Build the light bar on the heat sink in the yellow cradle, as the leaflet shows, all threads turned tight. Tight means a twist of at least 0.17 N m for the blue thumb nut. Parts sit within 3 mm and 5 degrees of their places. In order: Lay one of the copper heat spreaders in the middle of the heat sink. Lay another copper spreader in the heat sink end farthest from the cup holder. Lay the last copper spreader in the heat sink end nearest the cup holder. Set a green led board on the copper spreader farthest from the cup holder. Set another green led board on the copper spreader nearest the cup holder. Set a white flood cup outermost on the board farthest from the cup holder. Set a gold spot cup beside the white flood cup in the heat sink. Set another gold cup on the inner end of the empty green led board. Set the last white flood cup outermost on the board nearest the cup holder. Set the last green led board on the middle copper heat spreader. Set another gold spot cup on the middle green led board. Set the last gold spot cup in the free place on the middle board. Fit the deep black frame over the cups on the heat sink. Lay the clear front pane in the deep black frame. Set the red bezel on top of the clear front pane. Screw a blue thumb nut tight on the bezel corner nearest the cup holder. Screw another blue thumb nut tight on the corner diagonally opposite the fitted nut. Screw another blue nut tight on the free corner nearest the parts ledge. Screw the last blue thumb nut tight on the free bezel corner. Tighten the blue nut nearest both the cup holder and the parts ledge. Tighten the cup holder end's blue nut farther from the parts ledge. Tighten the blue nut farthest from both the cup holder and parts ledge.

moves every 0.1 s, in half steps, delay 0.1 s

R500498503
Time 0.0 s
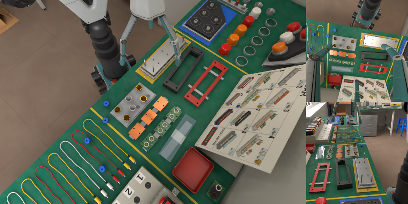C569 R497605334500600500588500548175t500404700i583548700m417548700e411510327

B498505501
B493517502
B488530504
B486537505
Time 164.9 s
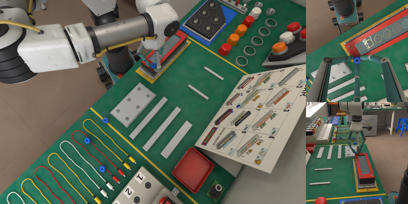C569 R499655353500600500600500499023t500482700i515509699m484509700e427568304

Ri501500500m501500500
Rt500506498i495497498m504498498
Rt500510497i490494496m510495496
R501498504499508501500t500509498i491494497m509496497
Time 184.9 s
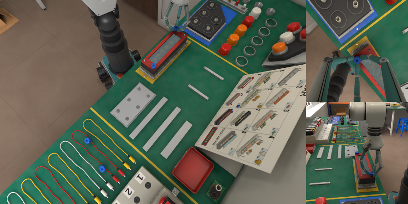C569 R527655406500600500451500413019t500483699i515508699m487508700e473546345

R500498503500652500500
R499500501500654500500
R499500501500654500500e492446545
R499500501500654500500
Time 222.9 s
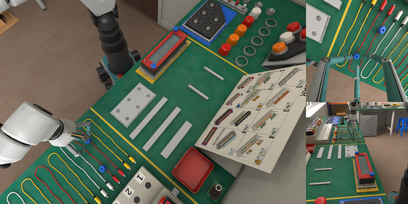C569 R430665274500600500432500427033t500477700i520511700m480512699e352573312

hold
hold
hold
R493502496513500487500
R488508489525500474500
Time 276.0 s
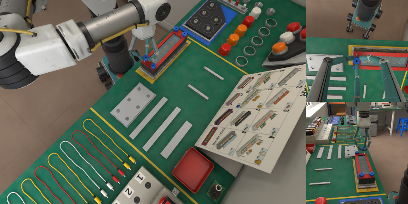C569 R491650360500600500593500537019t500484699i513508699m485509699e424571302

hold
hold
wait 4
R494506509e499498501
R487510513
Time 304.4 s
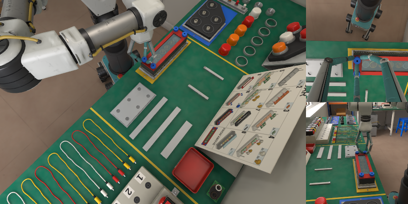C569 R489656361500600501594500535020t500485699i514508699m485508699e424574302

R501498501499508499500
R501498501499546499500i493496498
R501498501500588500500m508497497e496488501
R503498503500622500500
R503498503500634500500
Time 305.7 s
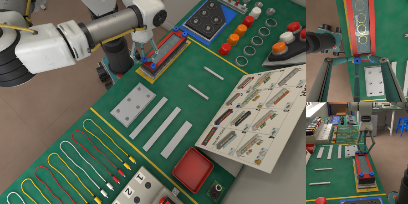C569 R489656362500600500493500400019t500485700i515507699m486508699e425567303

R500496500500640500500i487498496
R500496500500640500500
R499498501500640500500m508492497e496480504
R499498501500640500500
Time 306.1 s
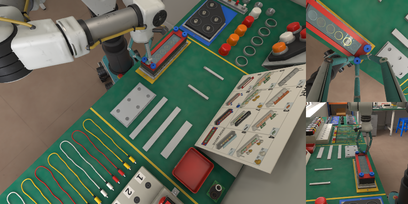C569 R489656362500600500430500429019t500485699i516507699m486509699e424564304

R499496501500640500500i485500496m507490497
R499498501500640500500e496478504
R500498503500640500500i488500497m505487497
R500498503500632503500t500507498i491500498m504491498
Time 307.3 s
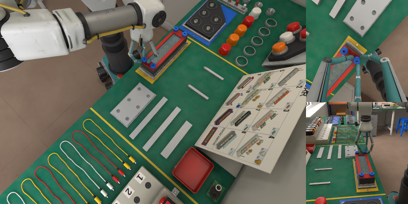C569 R489656361500600500415500552029t500479700i518509699m484513699e425559305

R501498504500478500500m497498500e497498500
R501498504499438499500i500501500
R500498503497402500500t500506500i496498500m503497500
R500500503497380500500
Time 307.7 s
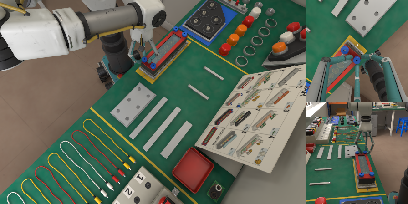C569 R489655362500600500406500535032t500477700i519511699m481511699e425559305

R501500501499396501500t500506500i496498500m504497500
R501500501500434500500t500501500i496498500m504497500
Rt500505499i496498499m504497499
R500498503500492500500t500510496i489494496m511494496
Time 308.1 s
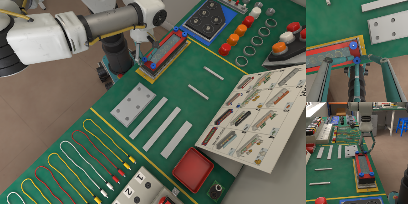C569 R489656361500600500402500481022t500482700i515508699m485508700e425562304

Rt500516494i483490493m518491493
Rt500516494m518491493
R500498503500502500500t500513496i487491495m515492494
R500496503500514500500t500514496i485490494m517491493
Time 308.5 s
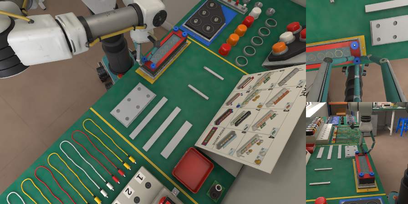C569 R489656361500600500402500481019t500484699i513508699m486508699e425562305

R500498503500528500500t500514495i484489493m518490493
R500496503500538500500t500510497i490493496m512493496e496490501
R500498503500542500500m511493496
R500496503500544500500m510491496
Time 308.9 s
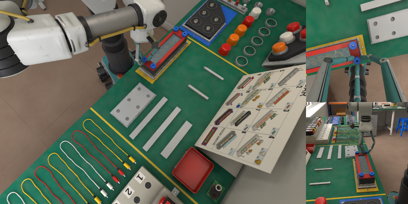C569 R489656361500600500400500496019t500484699i514507699m487510699e425561305

R500498503500544500500i486495495m510490495
R500498503500544500500t500512496i483495494m511488494
R499498501500544500500t500514495i481495493m513486493
R499498501500544500500i479496493
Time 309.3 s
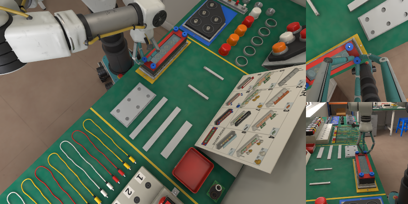C569 R489656362500600500402500521019t500484699i516504699m488510698e425560305

R499496501500544500500i478498493m512486494
R499496501499544501500i477499493m511484494
R499496501499546501500i477501493m510483494e497484503
R500498503500546500500i477502493m510481493
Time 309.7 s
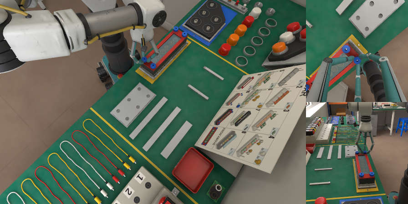C569 R489656361500600500411500545018t500485699i515502698m488511699e425559305

R500498506500546500500i479504494m511479493
R500496506500544500500i479506494m511478493
R500496506500544500500i478507494m510476493
R503498506500544500500
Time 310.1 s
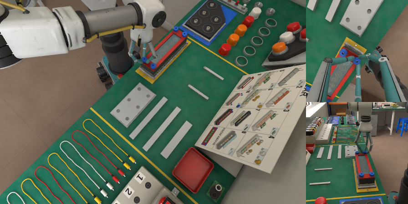C569 R489656361500600500427500569018t500484698i513505698m489512699e425557306

R503498506500542500500
R503498506500530500500
R501498504500518500500
hold
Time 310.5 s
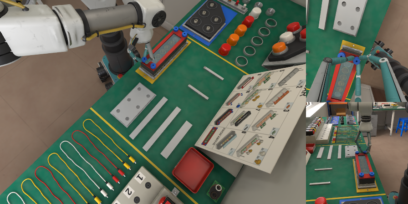C569 R489656361500600500441500581018t500484699i513506698m489512699e425556307

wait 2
Rt501511497i485502496m510488495
Rt500504499i495501499m502494499
Rt500499500i501500500m499500500
R501498504t500498500i501501500m498499500
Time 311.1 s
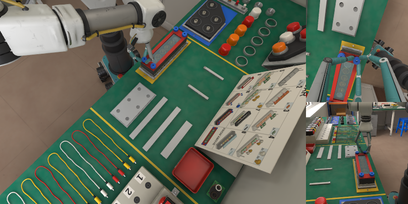C569 R489656361500600500442500582019t500484699i514506699m490513699e425556307

Rt500498500i501502500m497500500
Rt500498500i501502500m497500500
Rt500497500i502503500m496501500
hold
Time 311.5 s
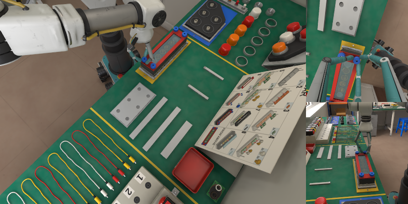C569 R489656361500600500443500582025t500481699i516507699m487513699e426556307

Ri502502500m497501500
Rt500499500i502502500m497499500
Rm497498501
Rt500498501m497498501
Ri501501501
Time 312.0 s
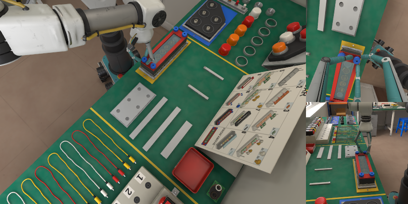C569 R489656361500600500443500582032t500478699i519511699m481513699e425556307

hold
hold
R501480501
R501466501500496500500t500499500i501501500m499500500
R506460500499480499500
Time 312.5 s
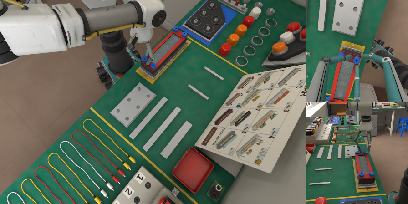C569 R489653361500600500442500581034t500476700i521512700m480512700e425555307

R507470498500458500500
R510480496499426501500m499500500
R507488496499400501500e496516493
R507492496499384501500e494518492
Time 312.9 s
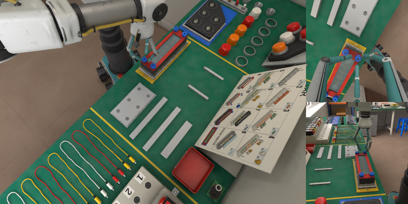C569 R490649360500600500417500556036t500475700i521512700m479512700e424555306

R507494498500378500500
R508494497500376500500
R510496496500376500500
R510496493500376500500
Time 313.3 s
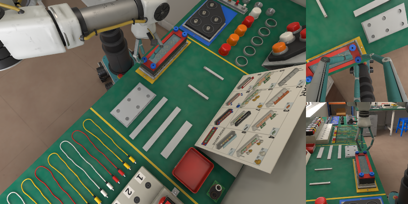C569 R492649359500600500402500480036t500475700i521512700m479512700e424560305

R511496494499376501500e498520493
R513496493499376501500
R514496491497376500500
R515498490500376500500
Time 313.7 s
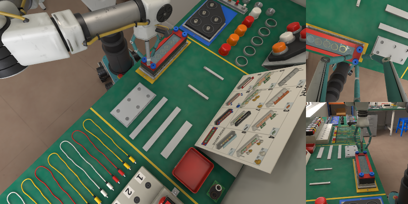C569 R493648358500600499433499426036t500475700i521512700m479512700e425563304

R515498490500376500500
R515498490500376500500e497520494
R515496490500376500500
R514496491500376500500
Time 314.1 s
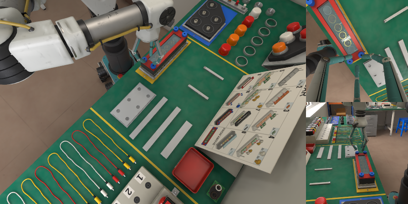C569 R496648356500600500499500400036t500475700i521512700m479512700e425567303

R513498493499376501500
R511498494499376501500
R510498496499376501500e500514497
R508498497500376500500
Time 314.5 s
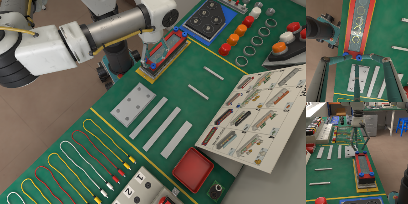C569 R498648354500600500565500424036t500475700i521512700m479512700e426570303

R507500496500374500500
R507500498500374500500
R507500498499378501500
R504502501497396500500
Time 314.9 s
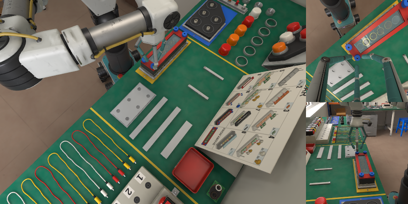C569 R499648353500600500599500486036t500475700i521512700m479512700e426573303

R501506501497416500500e499508499
R501508501500448500500
R501506501500474500500
hold
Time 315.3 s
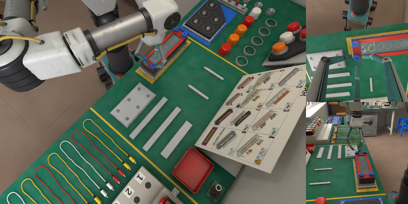C569 R499650353500600500597500524036t500475700i521512700m479512700e426574303

R500502503
hold
hold
hold
R500510503
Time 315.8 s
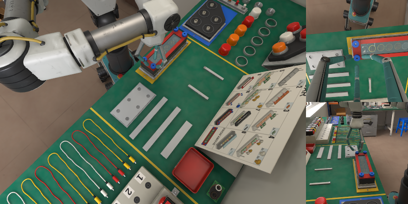C569 R499650353501600500597500525036t500475700i521512700m479512700e426574303

R500522503
R500530503
R500528503
R501518504
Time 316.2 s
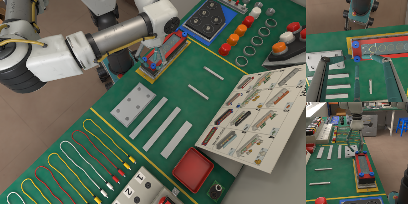C569 R499654353500600500597500525036t500475700i521512700m479512700e427577302

hold
hold
Rt500504500i497498500m503498500
Rt500509500i492495500m508496500
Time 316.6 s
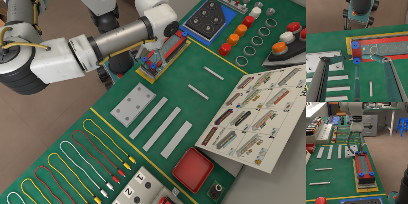C569 R499656353501600500597500525036t500475700i521512700m479512700e427577302

Rt500513500i489494500m511494500
Rt500508500i494496500m506496500
Rt500505498i495497498m505497498
Rt500508496i489494495m511494495
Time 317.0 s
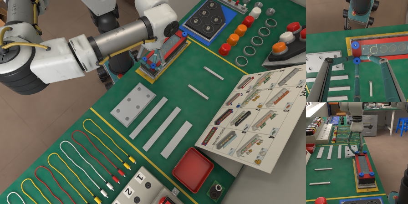C569 R499655353501600500597500525021t500484701i515508701m485509701e427577302

hold
R500498503m510494496
Ri490495496
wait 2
R500498503500550500500
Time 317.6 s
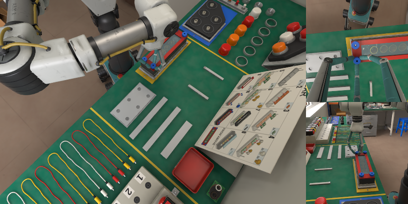C569 R499656353501600500597500525020t500484699i514508699m486508700e427578302

R501498501500598500500
R501498501500638500500e496490499
R500498503500650500500
R500496503500652500500
